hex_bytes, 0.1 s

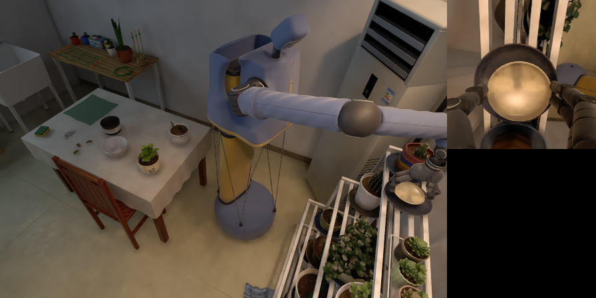R 844 948 663, 0 100 0, -90 0 44, 118, tips 0 -76 176, 15 63 178, -15 66 178. Base. Camera 2140, 1 72 69, 100 -2 0

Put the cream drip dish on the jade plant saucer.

8087ED85680080080052C800800800800800800800800800800800800
